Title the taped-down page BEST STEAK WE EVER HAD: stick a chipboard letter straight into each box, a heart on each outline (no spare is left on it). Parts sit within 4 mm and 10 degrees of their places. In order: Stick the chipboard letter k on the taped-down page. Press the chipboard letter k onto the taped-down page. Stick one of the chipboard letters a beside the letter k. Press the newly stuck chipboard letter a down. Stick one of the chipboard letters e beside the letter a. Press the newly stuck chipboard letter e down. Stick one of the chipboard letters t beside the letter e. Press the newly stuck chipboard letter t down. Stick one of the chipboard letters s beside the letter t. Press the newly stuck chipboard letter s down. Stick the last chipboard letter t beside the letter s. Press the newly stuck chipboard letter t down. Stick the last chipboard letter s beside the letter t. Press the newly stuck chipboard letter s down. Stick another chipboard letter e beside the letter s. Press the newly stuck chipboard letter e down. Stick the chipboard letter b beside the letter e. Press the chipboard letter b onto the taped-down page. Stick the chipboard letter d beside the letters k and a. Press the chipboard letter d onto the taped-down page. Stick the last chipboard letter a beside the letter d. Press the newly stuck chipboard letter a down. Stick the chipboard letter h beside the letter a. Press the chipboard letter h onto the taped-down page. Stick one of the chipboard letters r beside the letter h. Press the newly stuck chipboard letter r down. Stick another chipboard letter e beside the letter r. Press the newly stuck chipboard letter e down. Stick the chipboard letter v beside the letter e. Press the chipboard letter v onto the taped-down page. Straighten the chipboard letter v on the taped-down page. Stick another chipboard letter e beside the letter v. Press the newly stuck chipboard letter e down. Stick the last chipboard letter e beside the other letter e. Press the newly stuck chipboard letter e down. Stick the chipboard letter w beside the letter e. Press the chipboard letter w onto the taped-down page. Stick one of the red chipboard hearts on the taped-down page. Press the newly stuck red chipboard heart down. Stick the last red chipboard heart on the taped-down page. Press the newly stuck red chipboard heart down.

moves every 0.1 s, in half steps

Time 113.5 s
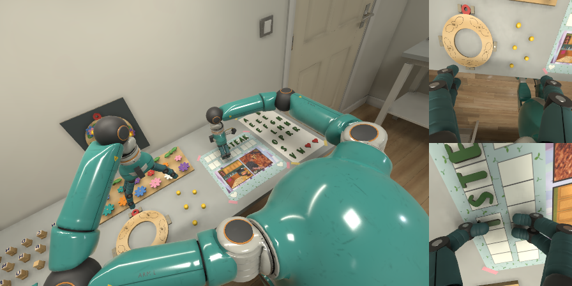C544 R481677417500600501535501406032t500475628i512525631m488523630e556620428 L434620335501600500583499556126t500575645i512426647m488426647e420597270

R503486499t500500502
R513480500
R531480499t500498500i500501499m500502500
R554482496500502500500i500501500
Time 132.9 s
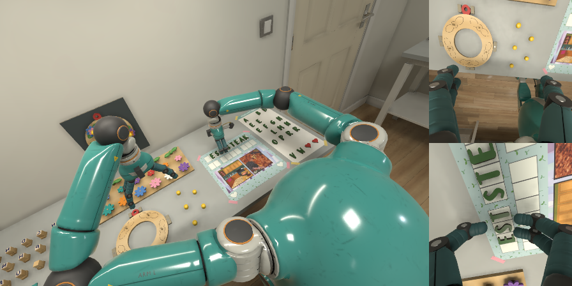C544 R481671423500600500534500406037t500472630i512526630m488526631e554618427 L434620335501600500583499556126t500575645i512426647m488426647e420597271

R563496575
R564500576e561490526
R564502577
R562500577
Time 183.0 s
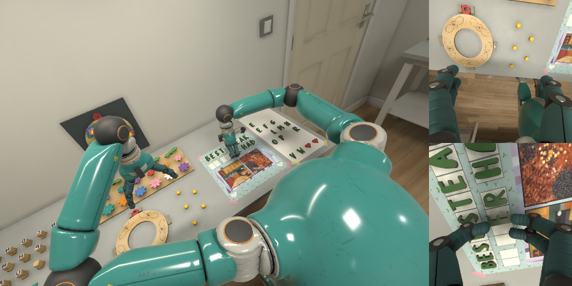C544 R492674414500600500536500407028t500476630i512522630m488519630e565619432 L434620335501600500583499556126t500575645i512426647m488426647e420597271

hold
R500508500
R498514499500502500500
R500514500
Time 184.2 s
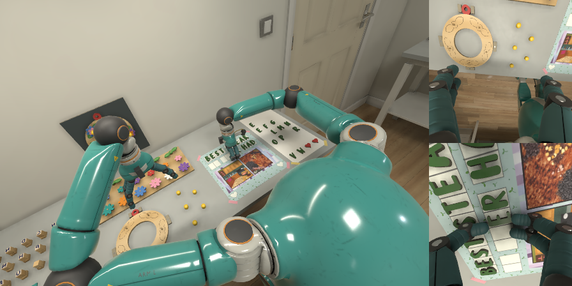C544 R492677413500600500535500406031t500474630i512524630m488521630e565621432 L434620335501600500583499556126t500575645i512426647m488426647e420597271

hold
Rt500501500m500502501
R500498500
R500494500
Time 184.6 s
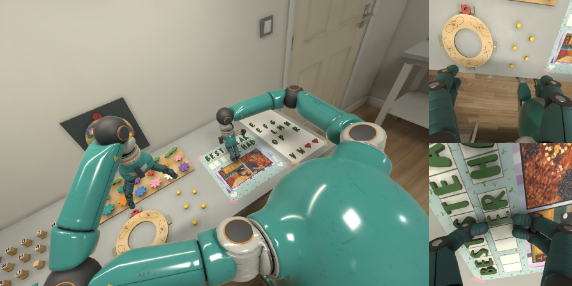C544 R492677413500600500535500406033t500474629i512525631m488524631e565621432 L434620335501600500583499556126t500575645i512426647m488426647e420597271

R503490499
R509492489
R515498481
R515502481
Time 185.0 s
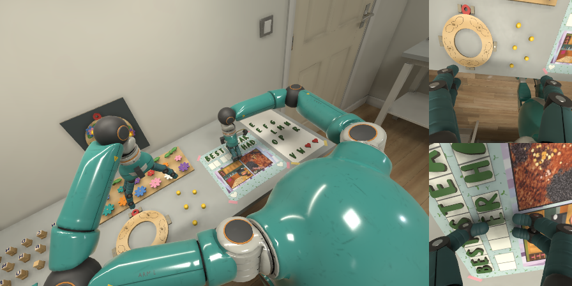C544 R494676411500600500535500406033t500474629i512525631m488524631e566620432 L434620335501600500583499556126t500575645i512426647m488426647e420597271

R510504487
R505510494
R502514496
R501510498
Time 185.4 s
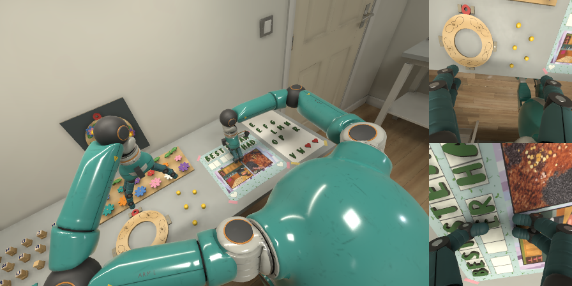C544 R495677410499600500535501406033t500475628i512525631m488524631e567621433 L434620335501600500583499556126t500575645i512426647m488426647e420597271

hold
hold
R501496498t500499502
R503484499
R513480500500498500500
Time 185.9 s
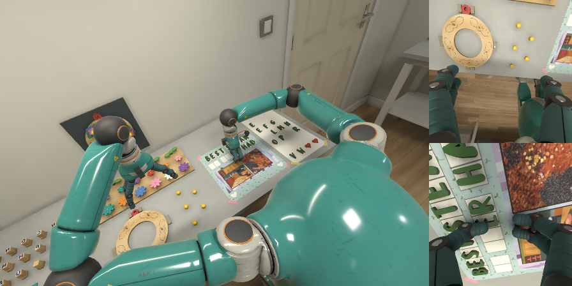C544 R496676409500600500535500406033t500474630i512525631m488524631e567620433 L434620335501600500583499556126t500575645i512426647m488426647e420597271

R529480500t500499500i500502500m500502500
R552484502500496500500
R570484501498494499500
R584486503498494499500
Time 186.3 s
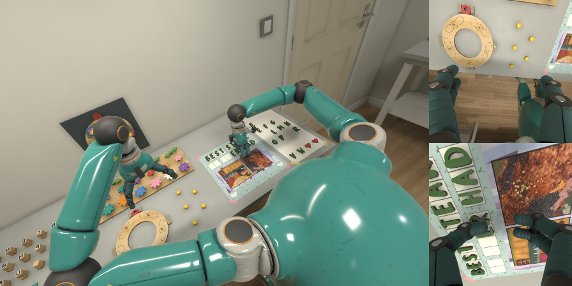C544 R506672410500600500538500408036t500473630i512526631m488526631e576618435 L434620335501600500583499556126t500575645i512426647m488426647e420597270

R593488503500494500500e592480511
R598490501500492500500
R597492500499492497500
R596498502499492497500
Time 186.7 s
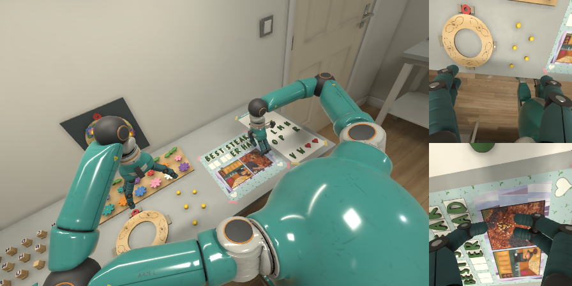C544 R526670410499600500543501410036t500473630i512526631m488526631e597614437 L434620335501600500583499556126t500575645i512426647m488426647e420596270

R595500504500494500500
R591502502500494500500
R586506500499494497500
R568508500499494497500
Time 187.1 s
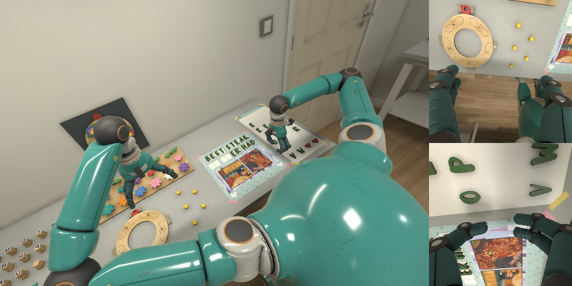C544 R546670411500600501547501412036t500473630i512526631m488526631e618611433 L434620335501600500583499556126t500575645i512426647m488426647e420596270

R548510502
R526506501
hold
R500500500
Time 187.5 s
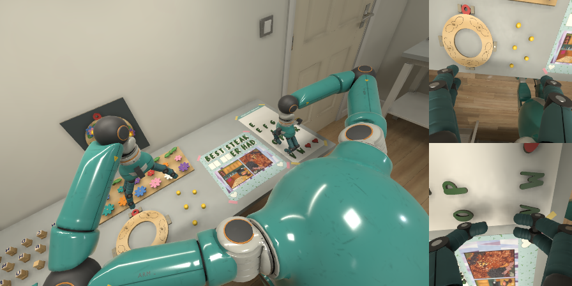C544 R553672411500600500549500413036t500473630i512526631m488526631e625609430 L434620335501600500583499556126t500575645i512426647m488426647e420596270

hold
B499500500
B491500500
B477500500
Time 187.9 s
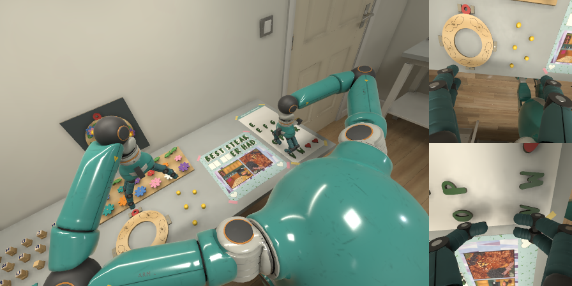C544 R553672411500600500549500413036t500473630i512526631m488526631e626609429 L434620335501600500583499556126t500575645i512426647m488426647e421596269

B467500499
B467500499
B479500500
hold
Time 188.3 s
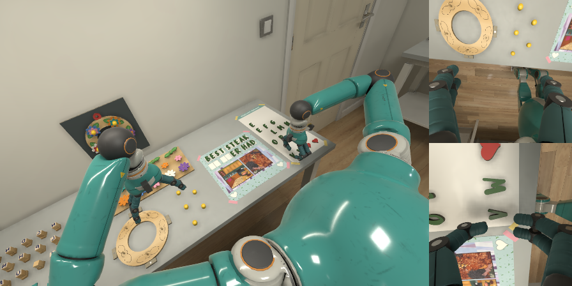C544 R561671399500600501548501413036t500473630i512526631m488526631e633609418 L442619323500600501583499556126t500575645i512426647m488426647e428596259

hold
hold
hold
hold
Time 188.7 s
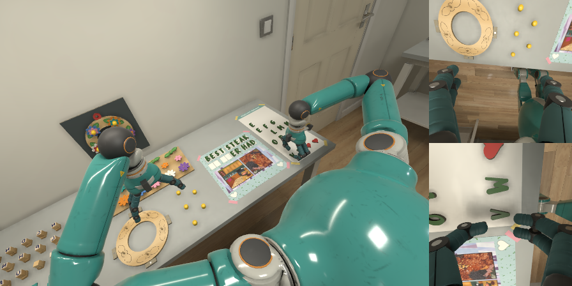C544 R560672400500600500548500413036t500473630i512526631m488526631e633609419 L441620324501600500583499556126t500575645i512426647m488426647e428596260

hold
hold
hold
hold
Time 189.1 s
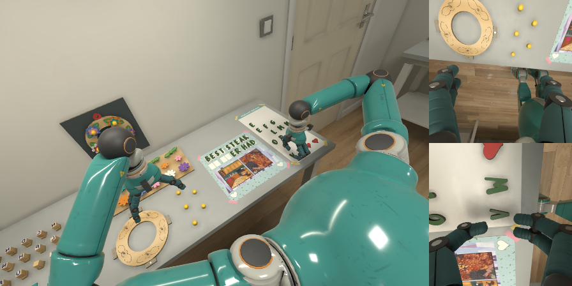C544 R560672400500600500548500413036t500473630i512526631m488526631e633609419 L441620324501600500583499556126t500575645i512426647m488426647e428596259

R498514499500498500500
R498528499
R498528499
R500518500
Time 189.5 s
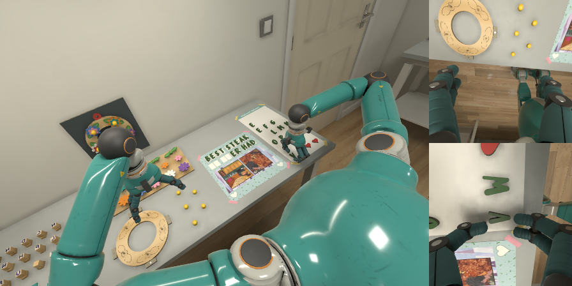C544 R560676400500600500549500413036t500473630i512526631m488526631e632611419 L441620324501600500583499556126t500575645i512426647m488426647e428596259

R500510500
R500506500
R498504499
hold
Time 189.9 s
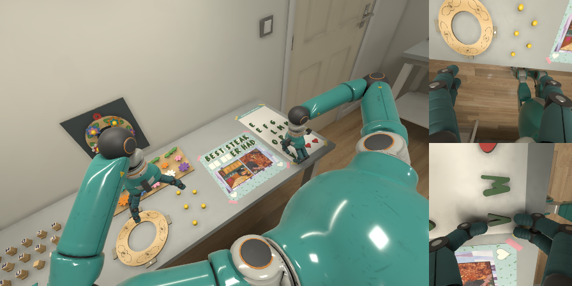C544 R560678400500600500549500413036t500473630i512526631m488526631e632612419 L441620324501600500583499556126t500575645i512426647m488426647e428596259

hold
Rt500505500i500496500m500496500
Rt500506500i500495500m500495500
Ri500495500m500495500
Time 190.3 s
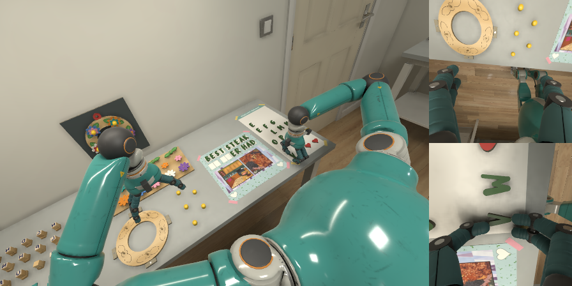C544 R560678400500600500549500413029t500476630i512523631m488523631e632612419 L441620324501600500583499556126t500575645i512426647m488426647e428596259

Rt500499499i500495500m500495500
Rt500499499i500500499m500499500
Rt500501498i500499499m500499499
Rt500504499i500498499m500498499
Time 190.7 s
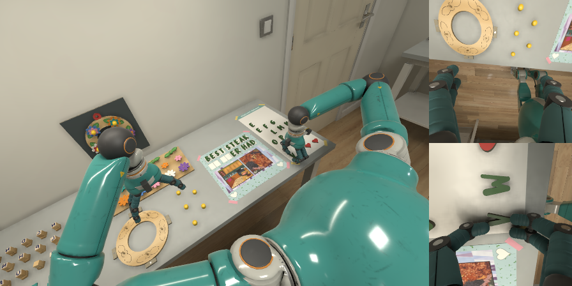C544 R560678400500600500549500413027t500476629i512521630m488520630e632612419 L441620324501600500583499556126t500575645i512426647m488426647e428596259

hold
R500496500t500502500
R500494500
R495490502i500497499
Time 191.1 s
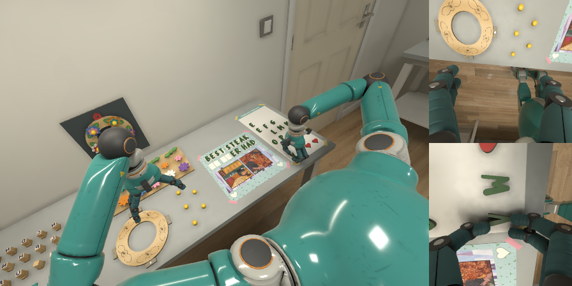C544 R560677400500600500549500413026t500477630i512522631m488518630e632612419 L441620324501600500583499556126t500575645i512426647m488426647e428596259

R479486503t500502499i500496499
R460484506
R439484509
R420486512
